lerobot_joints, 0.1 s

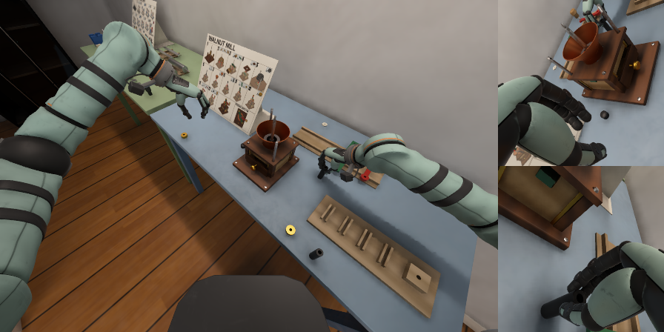R joints 35 67 -28 119 74 -75 49, 499 -258 56, 1 -1 -100, 93 38 0, 11, tips 13 27 104, 18 50 105, 4 51 105. L joints 77 49 -37 73 130 -102 -12, 595 161 201, 0 0 -100, -17 98 0, 27, tips 13 -20 105, 17 -59 106, 3 -59 105. Torso joints 202. Base. Head 0 43. Camera 167 0 513, 60 0 -80, 0 -100 0
{"right_j1.pos": 34.9, "right_j2.pos": 67.0, "right_j3.pos": -28.0, "right_j4.pos": 118.6, "right_j5.pos": 74.2, "right_j6.pos": -74.9, "right_j7.pos": 49.4, "right_grip.pos": 14, "right_thumb_x.pos": 13.1, "right_thumb_y.pos": 26.7, "right_thumb_z.pos": 104.2, "right_index_x.pos": 17.7, "right_index_y.pos": 50.1, "right_index_z.pos": 105.2, "right_middle_x.pos": 3.8, "right_middle_y.pos": 51.3, "right_middle_z.pos": 105.1, "left_j1.pos": 77.4, "left_j2.pos": 48.8, "left_j3.pos": -37.4, "left_j4.pos": 72.9, "left_j5.pos": 129.9, "left_j6.pos": -102.0, "left_j7.pos": -11.6, "left_grip.pos": 33, "left_thumb_x.pos": 12.8, "left_thumb_y.pos": -19.5, "left_thumb_z.pos": 104.6, "left_index_x.pos": 17.2, "left_index_y.pos": -58.9, "left_index_z.pos": 105.7, "left_middle_x.pos": 3.2, "left_middle_y.pos": -58.6, "left_middle_z.pos": 105.0, "t1.pos": 201.7, "forward.pos": 0.0, "left.pos": 0.0, "turn_left.pos": 0.0, "pan.pos": 0.0, "tilt.pos": 42.9}

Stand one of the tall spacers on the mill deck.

{"right_j1.pos": 34.9, "right_j2.pos": 67.0, "right_j3.pos": -28.0, "right_j4.pos": 118.6, "right_j5.pos": 74.1, "right_j6.pos": -74.9, "right_j7.pos": 49.4, "right_grip.pos": 0, "right_thumb_x.pos": 14.1, "right_thumb_y.pos": 39.7, "right_thumb_z.pos": 100.2, "right_index_x.pos": 17.7, "right_index_y.pos": 44.1, "right_index_z.pos": 102.2, "right_middle_x.pos": 3.7, "right_middle_y.pos": 47.3, "right_middle_z.pos": 103.1, "left_j1.pos": 77.4, "left_j2.pos": 48.8, "left_j3.pos": -37.4, "left_j4.pos": 72.9, "left_j5.pos": 129.9, "left_j6.pos": -102.0, "left_j7.pos": -11.6, "left_grip.pos": 33, "left_thumb_x.pos": 13.0, "left_thumb_y.pos": -20.0, "left_thumb_z.pos": 103.8, "left_index_x.pos": 17.3, "left_index_y.pos": -58.9, "left_index_z.pos": 105.8, "left_middle_x.pos": 3.2, "left_middle_y.pos": -58.6, "left_middle_z.pos": 105.0, "t1.pos": 201.7, "forward.pos": 0.0, "left.pos": 0.1, "turn_left.pos": 0.0, "pan.pos": 0.0, "tilt.pos": 42.9}
